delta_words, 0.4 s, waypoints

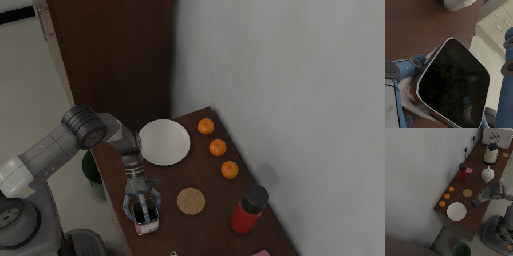R -48 1282 460, 24 58 -78, -95 0 -30, 67, tips 0 -43 123, 83 0 118, 0 37 123, -83 0 118. Camera 2189, 7 85 52, 100 -8 0

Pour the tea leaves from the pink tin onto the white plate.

R right 1 up 9 away 1 close 15t500531490i497500501m500459480r503500501
